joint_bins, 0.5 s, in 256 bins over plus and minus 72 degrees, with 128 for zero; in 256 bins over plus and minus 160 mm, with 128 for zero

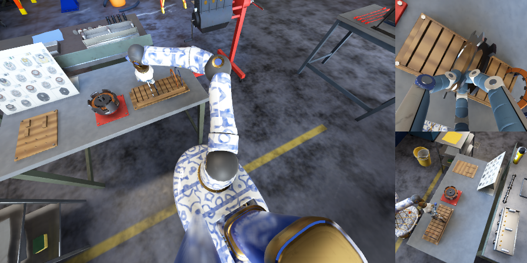R joints 32 67 85 87 88 -70 -32, 693 98 148, 50 -1 -87, -1 -100 0, 0, tips 0 -7 145, 4 5 145, -5 5 144. Torso joints 534. Base. Camera -2 122 689, 42 -21 -88, -45 -89 0

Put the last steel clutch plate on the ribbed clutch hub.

124 121 131 133 124 126 105 94 128 128 128 128 128 128 128 128 128 128 128 128 128
